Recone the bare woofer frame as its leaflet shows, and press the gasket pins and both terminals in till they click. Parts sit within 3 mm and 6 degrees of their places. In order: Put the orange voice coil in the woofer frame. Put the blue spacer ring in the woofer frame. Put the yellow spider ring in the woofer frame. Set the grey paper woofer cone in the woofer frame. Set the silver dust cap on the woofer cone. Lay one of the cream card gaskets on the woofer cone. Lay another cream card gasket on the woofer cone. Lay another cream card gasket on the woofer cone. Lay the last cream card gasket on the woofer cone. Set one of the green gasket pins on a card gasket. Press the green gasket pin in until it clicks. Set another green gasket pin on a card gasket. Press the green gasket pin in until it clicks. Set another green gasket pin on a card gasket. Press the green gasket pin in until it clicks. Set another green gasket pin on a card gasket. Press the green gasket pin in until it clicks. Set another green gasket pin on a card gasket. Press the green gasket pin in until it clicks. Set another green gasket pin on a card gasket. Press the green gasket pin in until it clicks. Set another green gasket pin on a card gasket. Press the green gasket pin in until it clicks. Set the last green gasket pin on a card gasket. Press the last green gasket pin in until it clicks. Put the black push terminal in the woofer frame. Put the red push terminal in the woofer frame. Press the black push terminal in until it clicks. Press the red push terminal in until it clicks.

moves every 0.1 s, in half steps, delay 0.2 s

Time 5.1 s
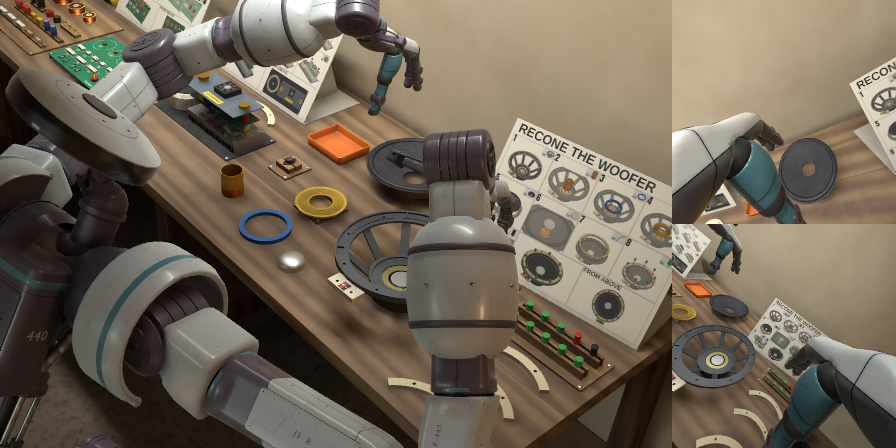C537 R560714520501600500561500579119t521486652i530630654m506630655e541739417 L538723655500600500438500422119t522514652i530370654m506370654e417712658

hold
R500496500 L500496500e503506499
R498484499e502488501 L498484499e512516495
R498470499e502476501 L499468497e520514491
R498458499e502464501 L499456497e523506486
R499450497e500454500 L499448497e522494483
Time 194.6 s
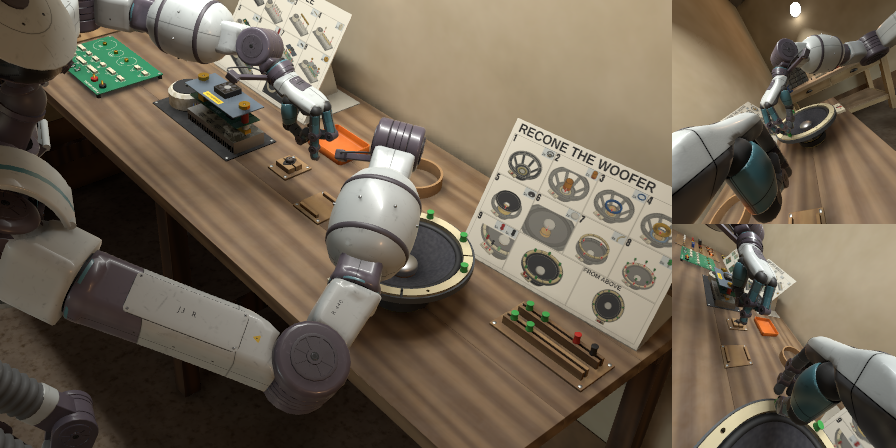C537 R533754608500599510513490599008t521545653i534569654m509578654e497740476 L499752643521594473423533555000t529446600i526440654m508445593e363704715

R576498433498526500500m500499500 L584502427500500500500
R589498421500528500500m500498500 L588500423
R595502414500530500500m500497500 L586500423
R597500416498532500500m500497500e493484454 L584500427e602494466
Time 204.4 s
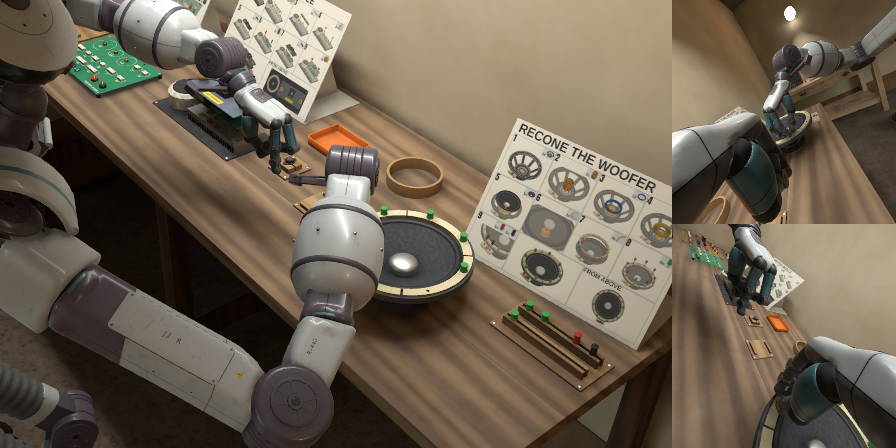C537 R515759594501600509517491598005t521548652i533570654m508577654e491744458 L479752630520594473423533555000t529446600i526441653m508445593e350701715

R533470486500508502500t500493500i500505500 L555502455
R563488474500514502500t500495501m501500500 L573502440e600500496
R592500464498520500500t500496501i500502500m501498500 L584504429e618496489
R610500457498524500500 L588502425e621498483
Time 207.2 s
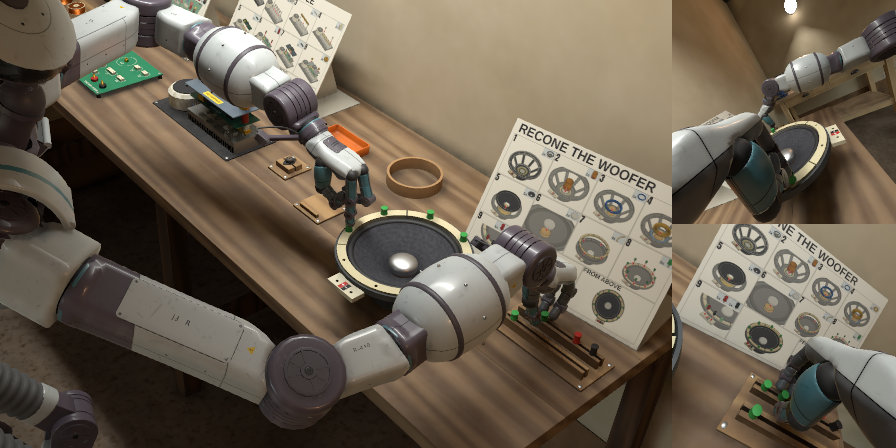C537 R608783556505600504578493562017t521539653i533577654m509577654e496739468 L516759597521594472423534554000t529445600i526440654m508445593e403706705

Li500502499
Li500501500
hold
R504502502
hold
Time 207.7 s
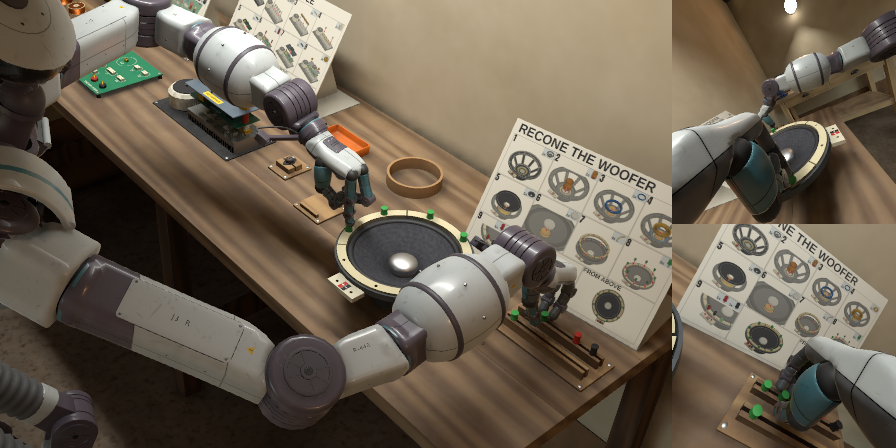C537 R608783556505600504578493562017t521539653i533577654m509577654e496739468 L516759597521594472423534554000t529446600i526441654m508445593e403706705

R502502502
hold
hold
Rt500503500i500498500m500498500 L500496500
Rt500504500i500497500m500496500 L500476502
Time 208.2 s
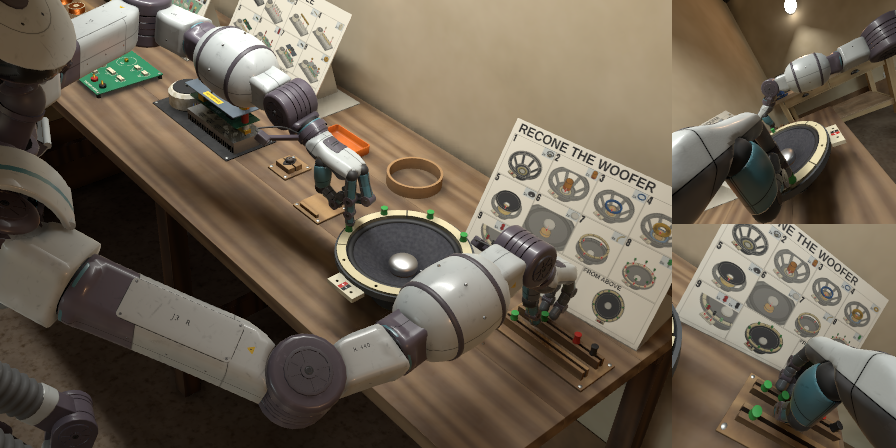C537 R608783556505600504578493562017t521539653i533577654m509577654e496739469 L516759597521594472423534554000t529446600i526440654m508445593e403706705

Rt500504500i500497500 L496460502
Rt500504500i500496500m500502500 L487454509e483476509
Rt500504500 L459470522e459480516
Rt500504500i500496500m500502500 L436488540e426488528
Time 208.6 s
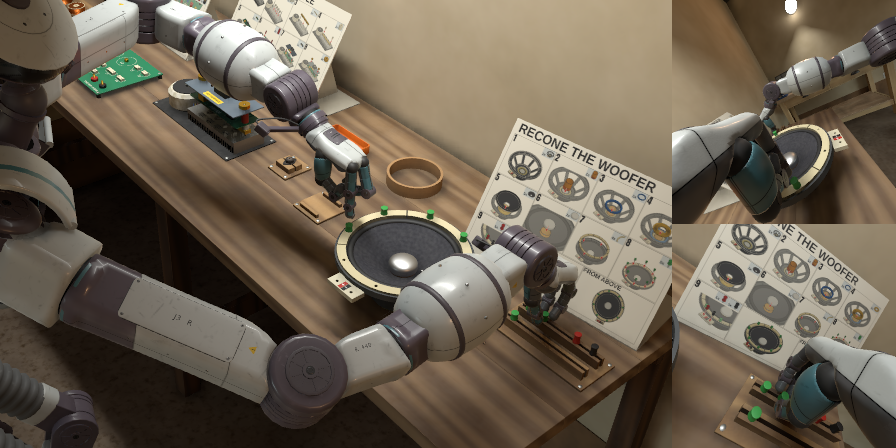C537 R608784557505600504578493562011t521543653i533574654m509575654e496739469 L516754598521594472423533555000t529446600i526440654m508445593e402704705

Rt500504500i500498500 L413500553e398496534
R498496502t500504500i500501500 L403500560e386496531
R498480500t500499500i500499500 L407500556e387500525
R500458500t500503499i500497500m500499500 L421500545e401496518
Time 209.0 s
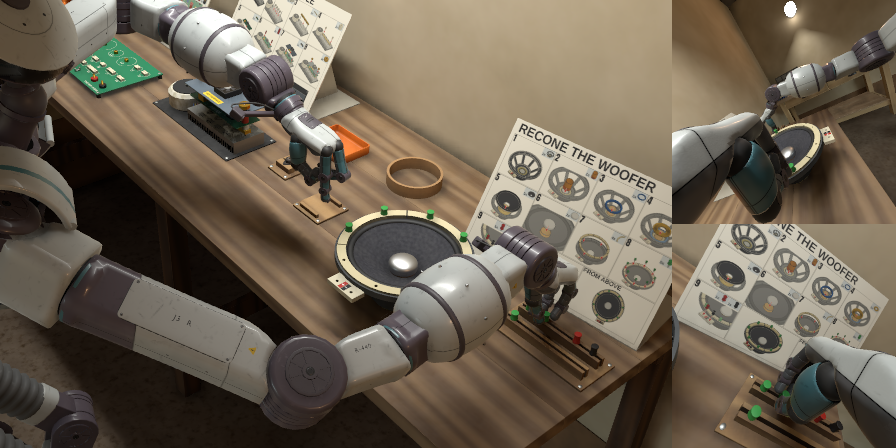C537 R608784556505600504578493562007t522547653i533571655m509577654e496739468 L501751607521594473423533554000t529446600i526440654m508445593e388701711

R502438498t501506498i500496499m500497499 L444506531
R500420498i500496499 L469508518
R498400500t500505498m500497499e512452493 L488506507
R490394503500498500500e511450491
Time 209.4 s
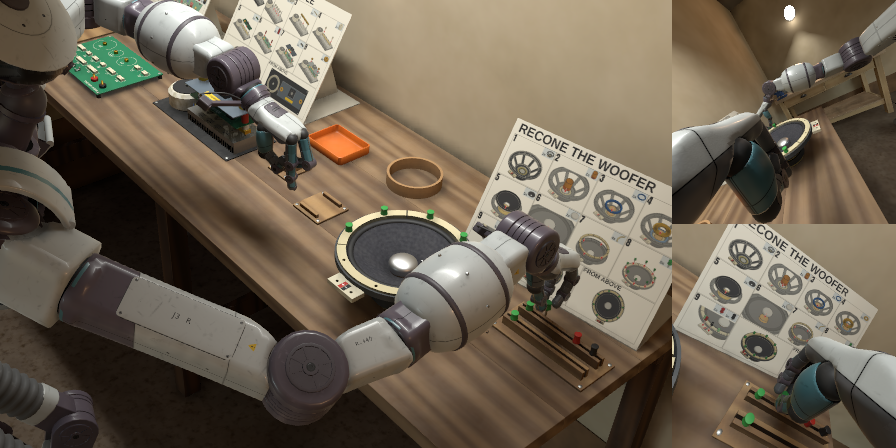C537 R608773556506600504578493562003t522549653i534569654m509577654e497736468 L486751615521594473423533554000t529446600i526440654m508445593e367701715

R470406504500494500500m500496499e505462482
R444430507500490502500
R417456511500486502500 L500500500
R393480514500482502500t500505499
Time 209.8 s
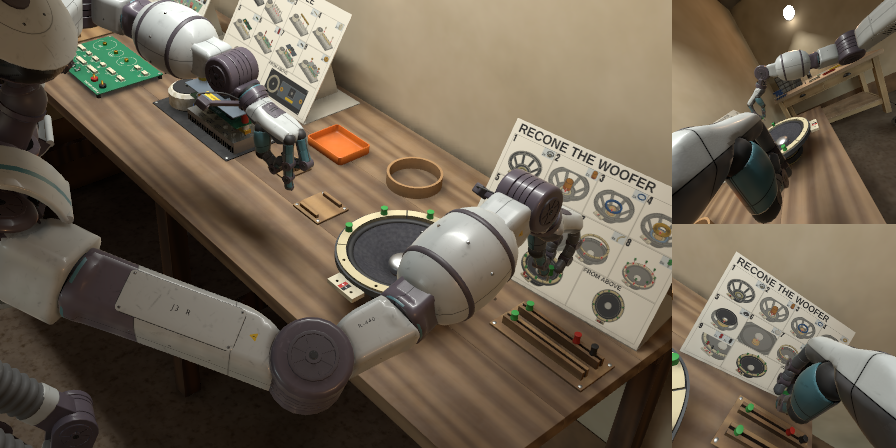C537 R602752557506600505576493565002t522550652i534568654m509576654e498727463 L486752616521594473423533555000t529446600i526440654m508445593e365701715

R379496517500480502500t500506498m499496498
R375500518500478502500t500507498i499498499e477514443 L500500500
R373502518500478502500e477510447
R373502518500478504500e477512455
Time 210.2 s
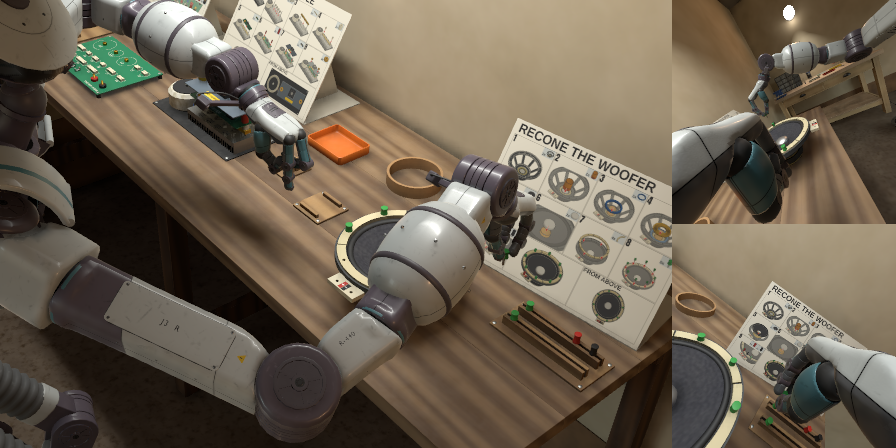C537 R578749561506600505566492575001t522550652i534568654m509576654e493730451 L486752616521594472423533555000t529446600i526440654m508445593e365701715

R373500520500478504500e478512461
R373502518500478504500e480510467
R371502518500480504500e482510469
R371502518500480504500e484508475
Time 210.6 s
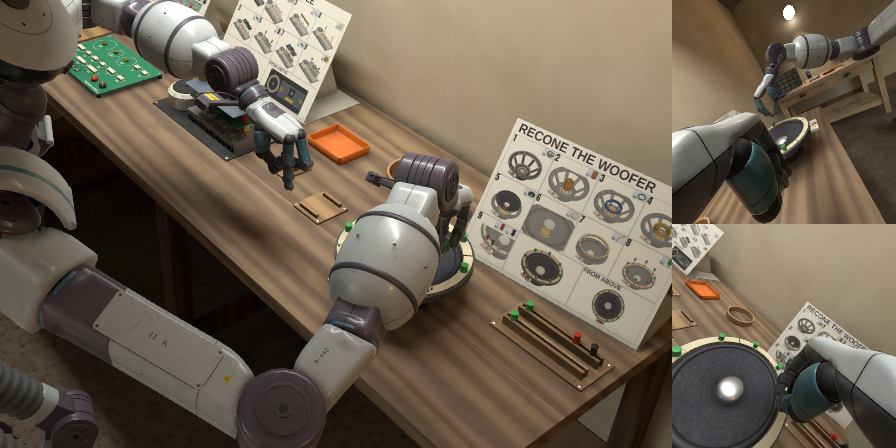C537 R554749565505600506555493583001t522550652i533568654m508576654e490732444 L486752616521594473423533555000t529446600i526440654m508445593e365701715

R371504520500478502500e487508481
R377502519500478502500
R397516516500482504500
R424528511500486504500
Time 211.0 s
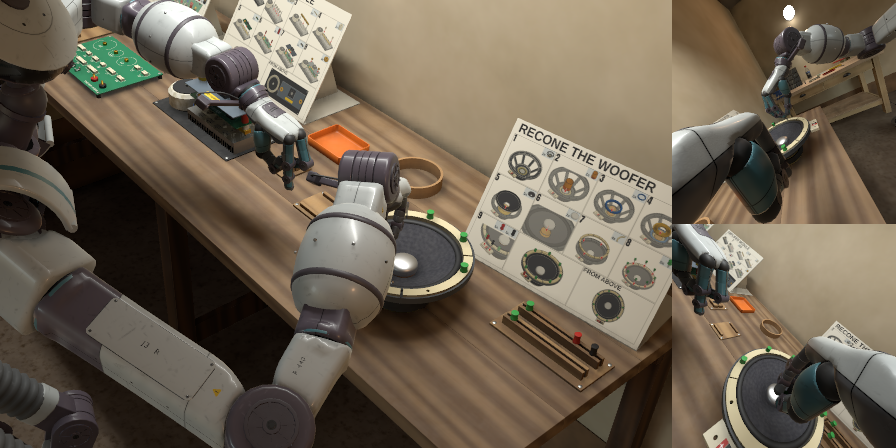C537 R527749569504600506542493590001t522550652i533568654m508576654e486733438 L486752616521594473423533555000t529446600i526440654m508445593e365701715

R458536507
R484536503
R496522502
Rt499503499i500501500
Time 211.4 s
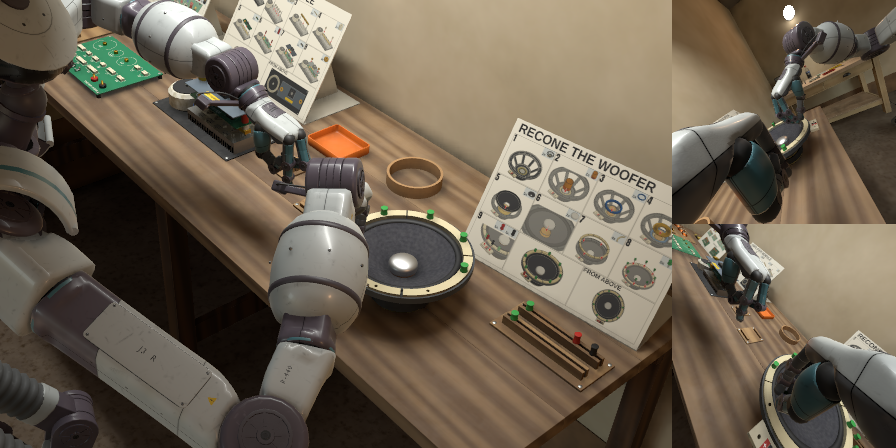C537 R514754571503600506535493593001t522550652i533568654m508576654e484737437 L486752616521594473423533555000t529446600i526440654m508445593e365701715

R500502500
Ri500499500
Ri500499500
R500500500
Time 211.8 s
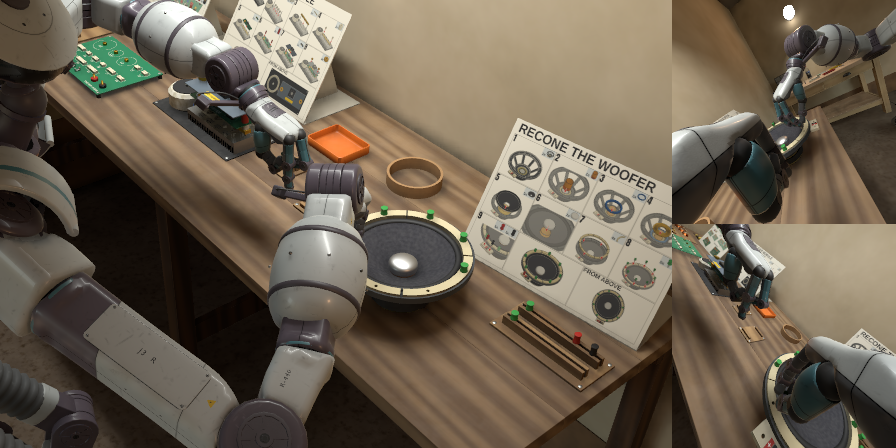C537 R513756571502600506535493593002t522550652i533568654m508576654e483738436 L486752616521594473423533555000t529446600i526440654m508445593e365701715

R498500500
R498498500
hold
hold
hold
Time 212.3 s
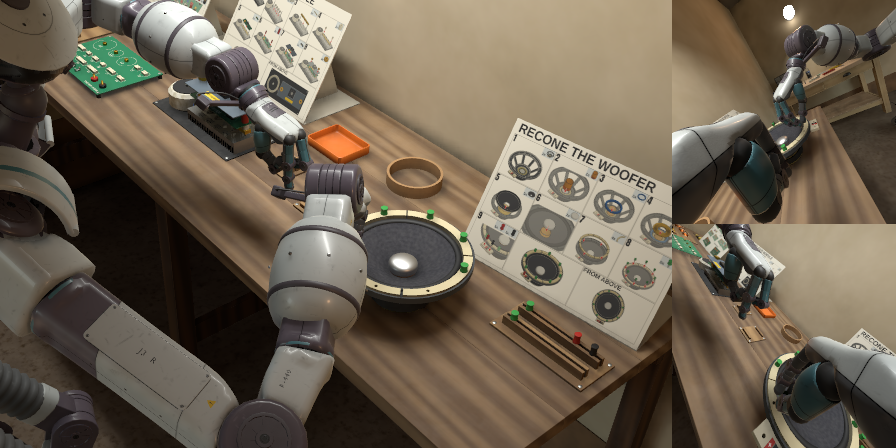C537 R513756571502600506535493593002t522550652i533568654m508576654e483738436 L486752616520594473423533555000t529446600i526440654m508445593e365701715

R498502500502500500500
R494504500504500500500
R494506498504500500500
R496508498504500500500
R498510500
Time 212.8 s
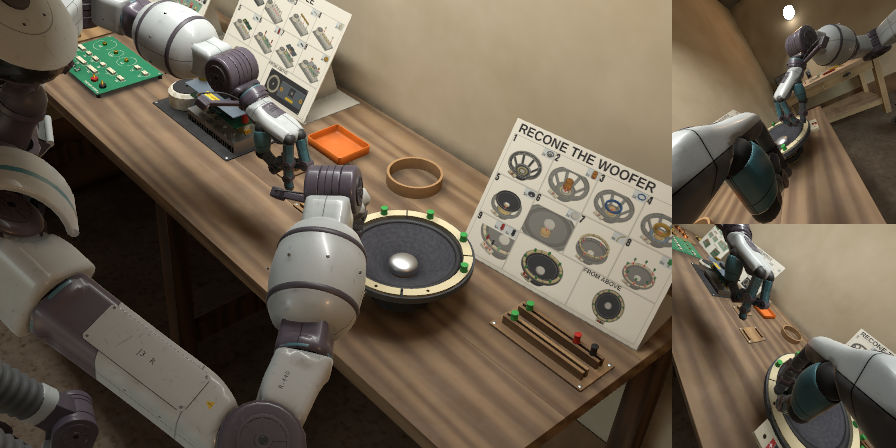C537 R513757571502600508535492593002t522550652i533568654m508576654e482739436 L486752616520594473423533555000t529446600i526440654m508445593e365701715

R500512500
R500512500
R500512500
R500514500
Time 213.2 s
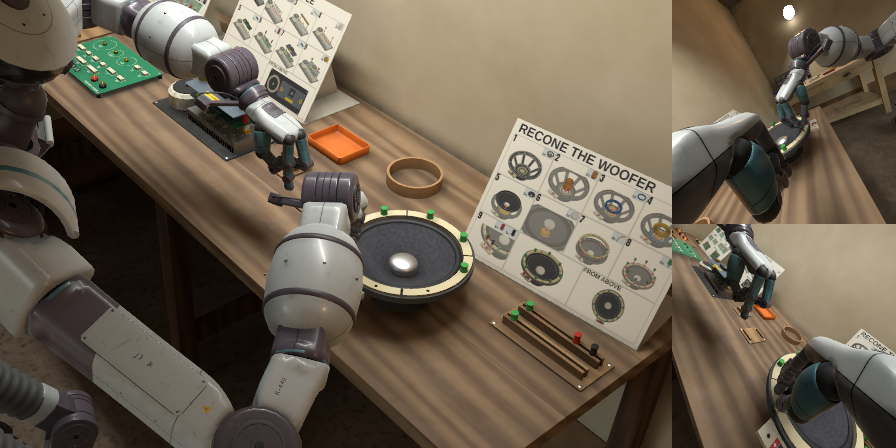C537 R512758571502600509535490593002t522550652i533568654m508576654e481740434 L486752616521594473423533555000t529446600i526440654m508445593e365701715

R500516500t498505499
R500516500t498506498i500498499
hold
Rm501496499
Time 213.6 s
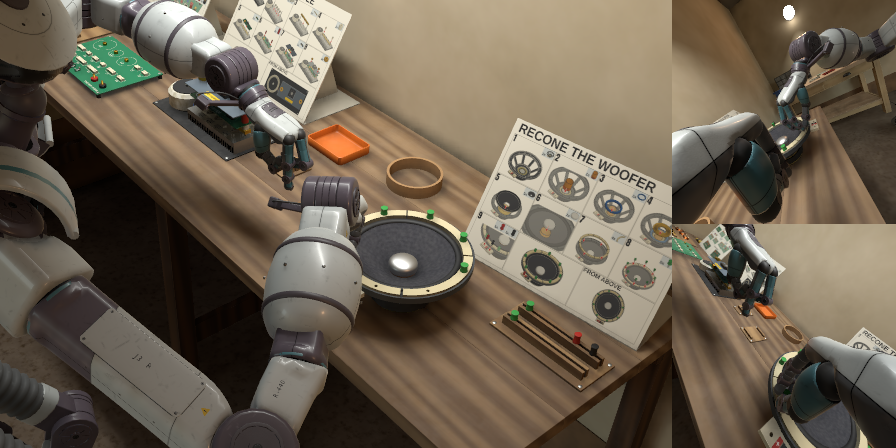C537 R512761571502600510535490593001t521550652i533568654m508575653e480741434 L486752616521594473423533555000t529446600i526440654m508445593e365701715

Rt500506498
hold
Rt500504499i499499500m500496499
Rt500501500i499500500m500499500
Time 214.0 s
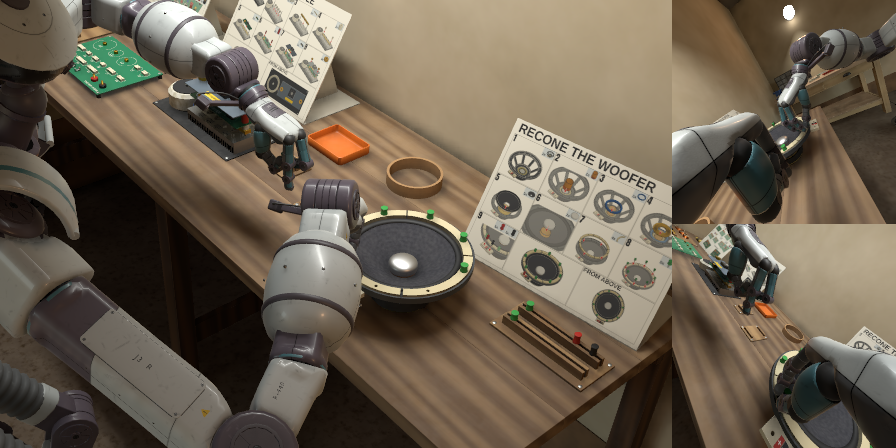C537 R512762571502600510535490593001t521550652i534567654m509576654e480741434 L486752616521594473423533555000t529446600i526440654m508445593e365701715

R500500500t500499500i500501500m499500500
Rm500501500
Rt500499500i501501500
Rt500499500i500502500m500501500
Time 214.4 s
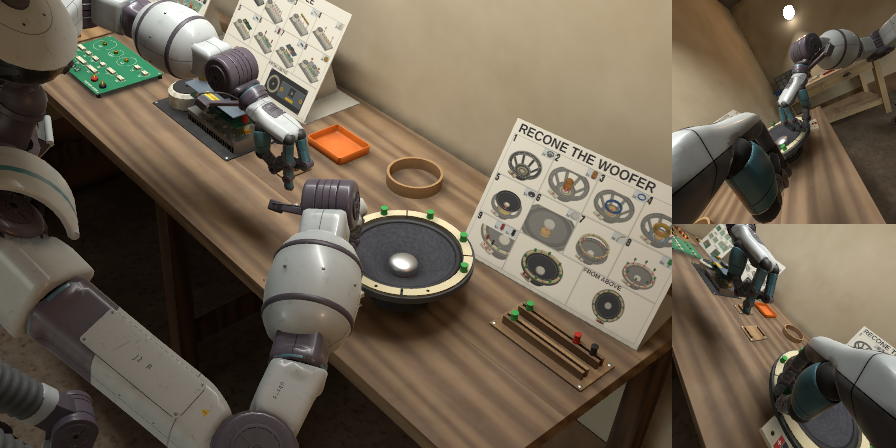C537 R512762571502600509535490593002t521550653i533568654m509576654e480741434 L486752616521594473423533555000t529446600i526440654m508445593e365701715

Rt500497500i500504500m500503500
Rt500495500i500506500m500505500
Rt500496500m500505499
Rt500497500m500502500
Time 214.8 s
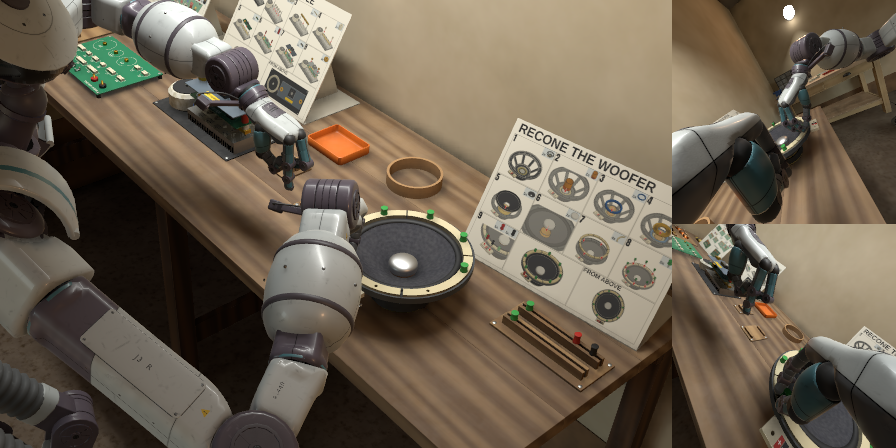C537 R512762571502600509535490593007t521547652i534571654m509579654e480741434 L486752616521594473423533555000t529446600i526440654m508445593e365701715

Rt500496500i500502500m500499500
Rt501495501i500502501m500498501
R500496500
R500480500m500498501
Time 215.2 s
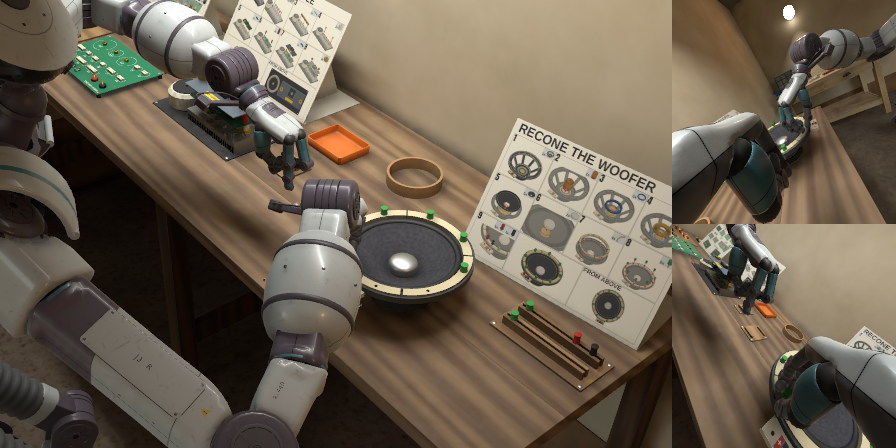C537 R512762571502600509535490593015t520543652i534575654m509582654e480741434 L486752616521594473423533555000t529446600i526440654m508445593e365701715

R502464500m500497500 L502500498
R502456500t500499500m500497500e512476503 L511500483
R508456500 L524502465
R532470494500506500500i500501500 L541502441
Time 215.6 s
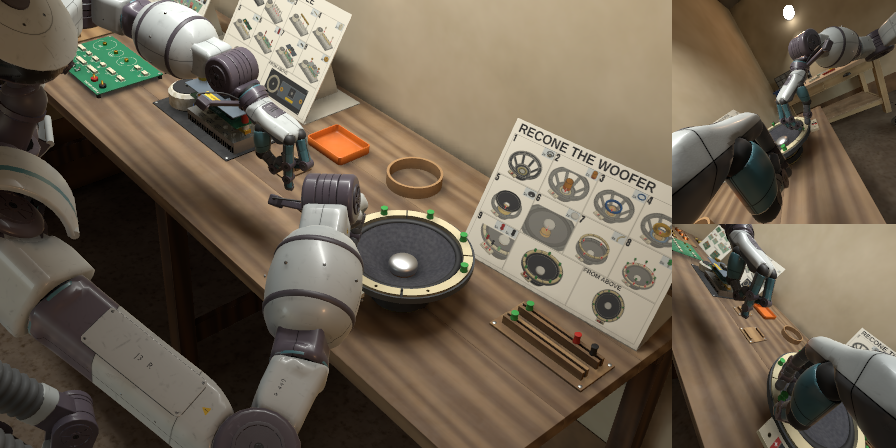C537 R512758571502600510535490593018t521539653i534577655m509579655e481740435 L486752616521594473423533555000t529446600i526440654m508445593e365701715

R560488490500512500500 L553502423
R589498485500516500500 L563502410e613508475
R611500481498520500500 L566502406e618510467
R619500481498522500500 L566500404e618514459
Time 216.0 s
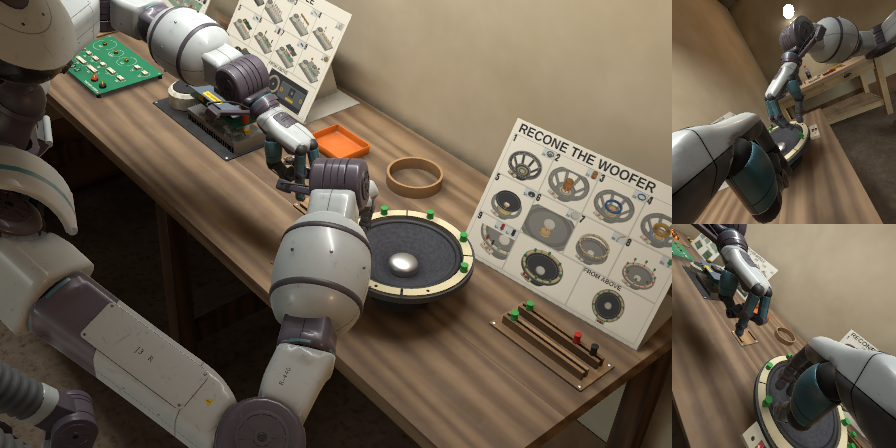C537 R518751570503600509539490592018t521539653i534577655m509578655e483736436 L493752605520594472423533555000t529446600i526440654m508445593e380702713

R621500481498524500500 L562500406e611520453
R623500481500524498500 L555500417e595518454
R623502479500524498500 L544506433e574516462
R621502481498524498500 L528510460e545512475
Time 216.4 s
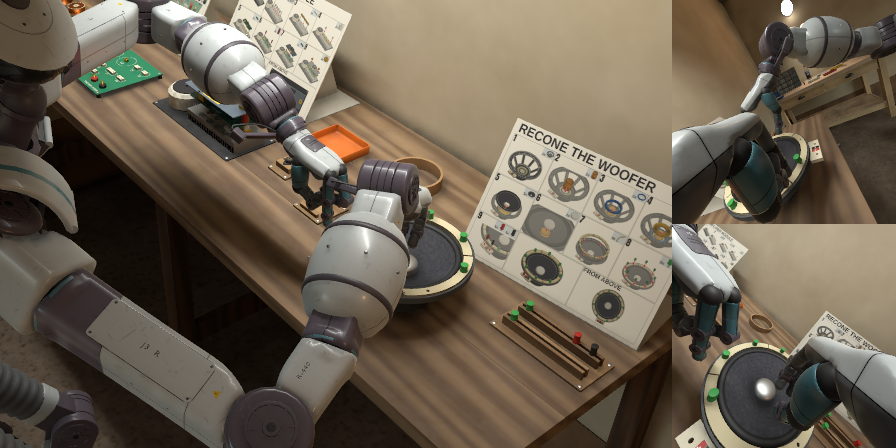C537 R543751566503600508553492585019t521539653i534578655m509578655e486734439 L507752585520594472423532555000t529446600i526440654m508445593e405705704

R621500481498524498500 L513516481
R619500483498524498500 L504514498
R617504483498524496500e523484543 L500512502
R597520486498522496500e516490537 L500512500
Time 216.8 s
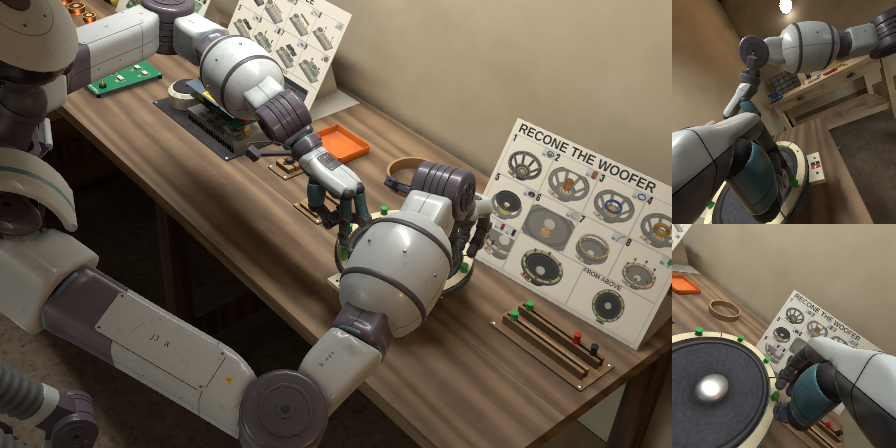C537 R568752561503600506566493575019t521539653i534578655m509578655e491733447 L513755574520594473423532555000t529446600i526440654m508445593e416707698

R575538487498518496500e510504529 L500516498
R550560491e501518518 L500516500
R530576496500504498500 L500520500
R514586499 L500524502
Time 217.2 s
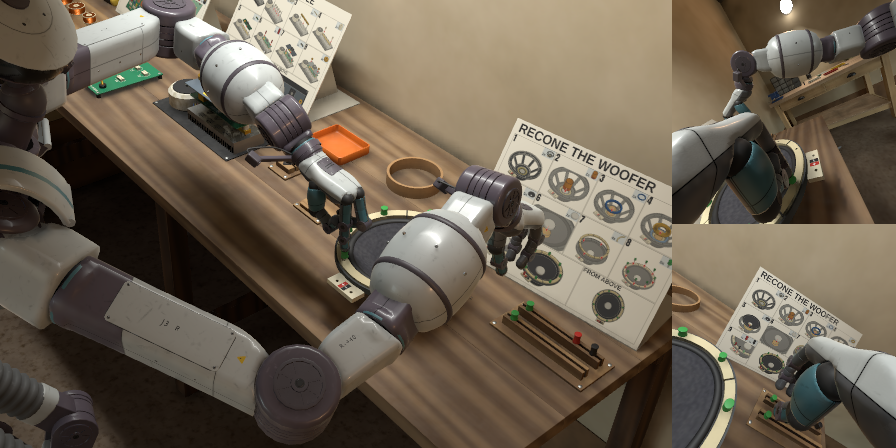C537 R589755557504600504577494564019t521539653i534578655m509578655e495731455 L514757574521594472423533555000t529446600i526440654m508445593e416709698

R504592502 L500526502
R500582500 L500526502
R500564502
R502546502 Li501504499
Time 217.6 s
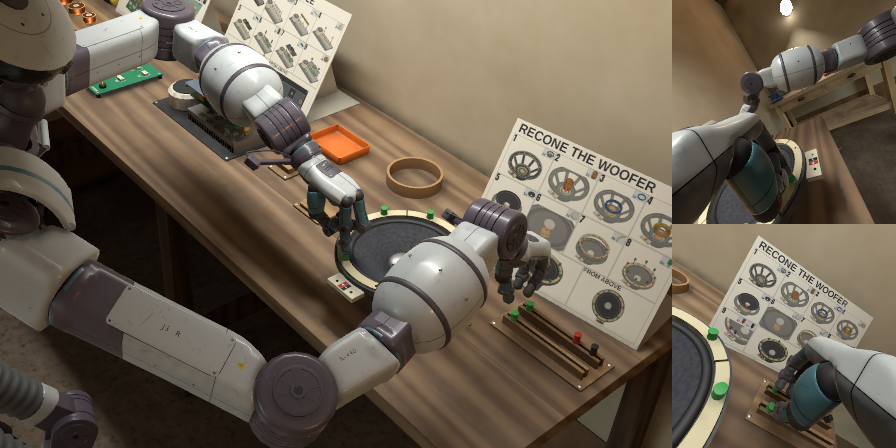C537 R593772556505600504578494562019t521539653i534578655m509578655e493738457 L514758574522593472423534554000t529446600i525438654m508445593e416710698

R502536502
R504518500 Li501505498
R502508500 Li501506498
hold
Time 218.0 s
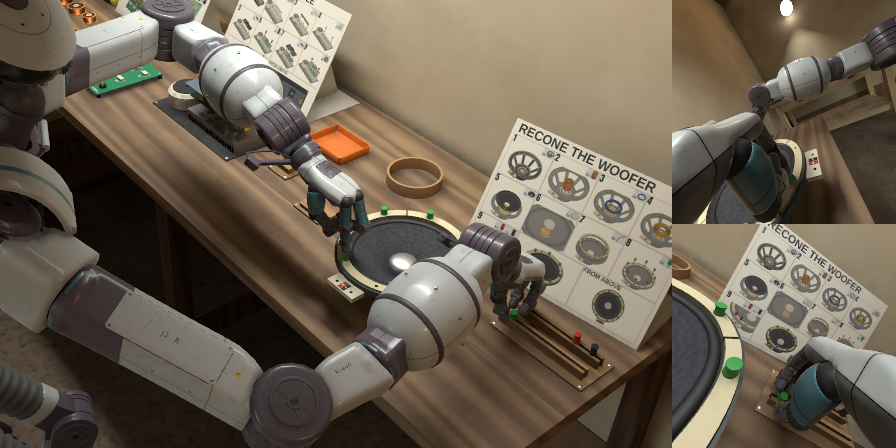C537 R593782557505600504578493562019t521539653i534578655m509578655e491743457 L514758574522593472423534554000t529445600i526437655m508445593e416711698

Li501506498
hold
hold
R504504502
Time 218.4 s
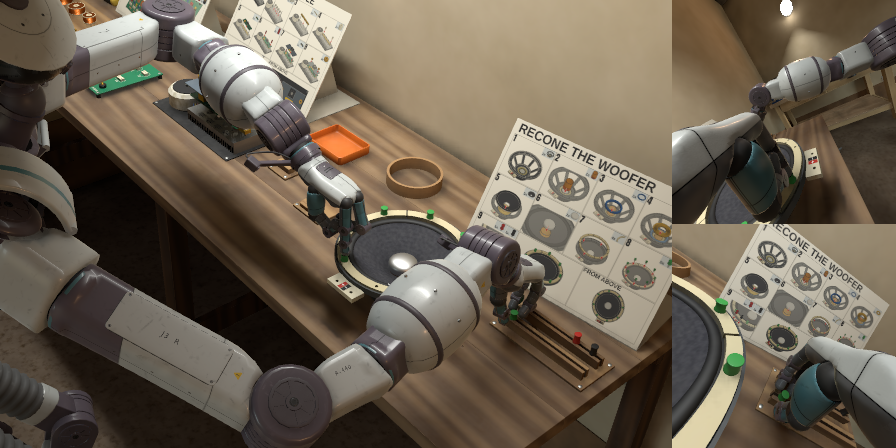C537 R593783557505600504578493562019t521539653i534578655m509578655e491743457 L514759574522593472423534554000t529445600i526439654m508445593e416711698

Li500506498
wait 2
Rt500502500i500498500m500498500 L500496502i501506498
Rt500505500i500495500m500495500 L500474502
Rt500505500i500495500m500495500 L500458508
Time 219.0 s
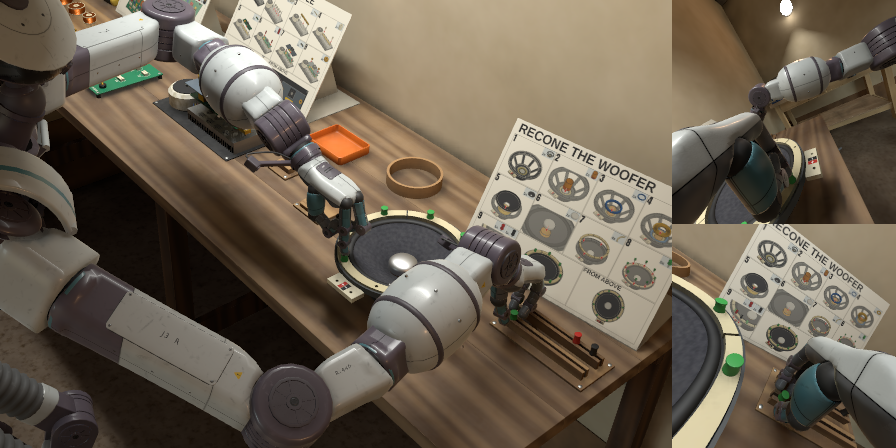C537 R593783557505600504578493562019t521539653i534578655m509578655e491743458 L513759574521593472423534554000t529445600i526440654m508445593e416711698

Rt500505500i500495500m500499500 L497456522500500500500i500499500
Rt500505500i500494500 L491474557e456468527
Rt500505500i500494500m500500499 L485490591e432470536
Rt500505500i499499500e502494496 L483500615i500499500e410476543
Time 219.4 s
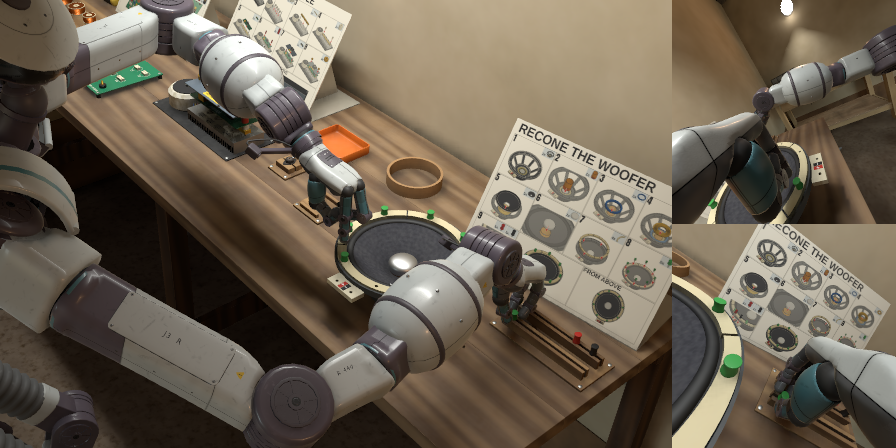C537 R594784557505600504578493562010t521544653i534572655m509575656e491743458 L513752576521594472423533554000t529446600i526442653m508445593e415707699

R498498500t500503500i499500499 L481502625
R500480500t500503499i499495499m500497499 L483500619
R500462500t501506497i499493498m500495498 L484502603
R500438500t501509497i499492498m500494498 L490506573
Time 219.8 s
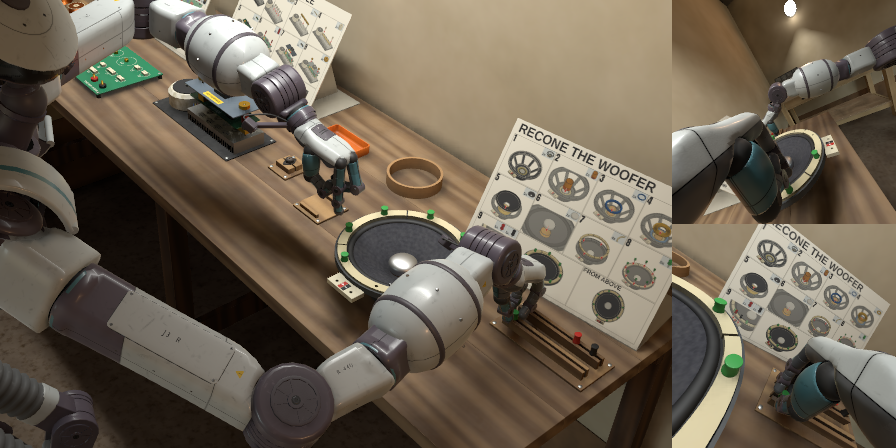C537 R593783557505600504578493562005t521548654i534571655m509576655e491742457 L510751599521594472423534554000t529446600i526441653m508445593e397702708

R500422498i499496498 L495508544
R498402498 L499508518e490496503
R492394498t501508497
R472404498500496500500
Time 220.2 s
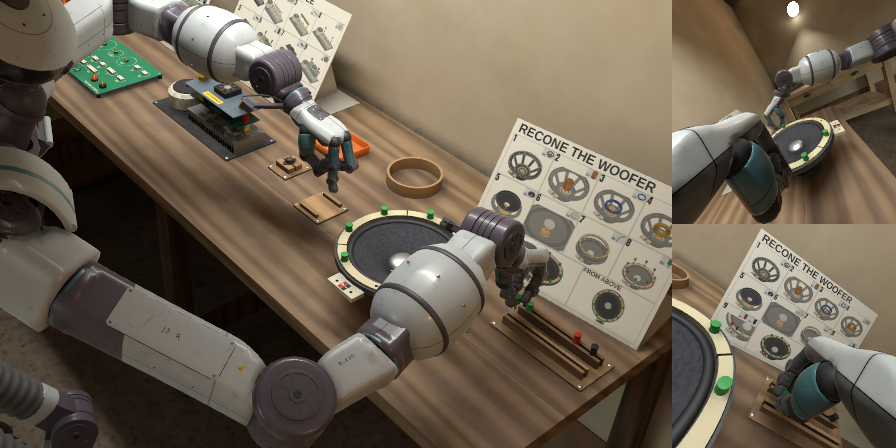C537 R593772557505600504578493562001t522549653i534566654m509574654e493738457 L508752615521594472423534554000t529446600i526441653m508445593e385703711

R448428497500492500500t500508497m499494498e498472470
R421454493500486500500e487484451 L498500500
R397476492500482502500e476498439
R383494491500480502500e468508436
